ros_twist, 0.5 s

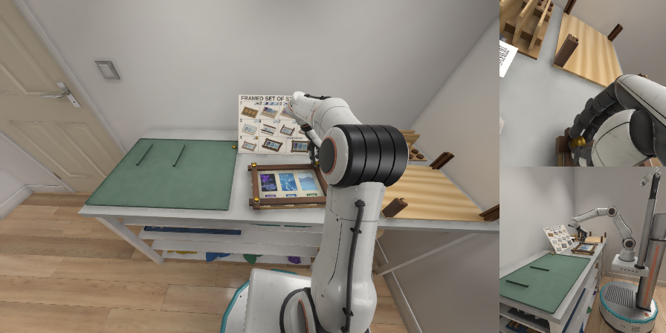R 635 -64 68, 0 -1 -100, -26 -97 1, 9, tips 17 51 176, 34 79 178, 9 84 178, -14 58 84, -30 57 76. Base. Camera 23 168 609, 70 10 -71, 15 -99 0

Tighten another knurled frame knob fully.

twist: {linear: {x: -0.001, y: 0.000, z: 0.001}, angular: {x: -0.01, y: 0.00, z: -0.13}}
gripper: {position: 0.000}
thumb: {thumb_x: -0.020, thumb_y: -0.069, thumb_z: 0.030}
index: {index_x: 0.009, index_y: 0.034, index_z: 0.014}
middle: {middle_x: 0.001, middle_y: 0.036, middle_z: 0.018}
ring: {ring_x: -0.001, ring_y: 0.002, ring_z: -0.003}
little: {little_x: -0.003, little_y: 0.001, little_z: -0.002}
cmd_vel: {linear: {x: 0.000, y: 0.000}, angular: {z: 0.000}}
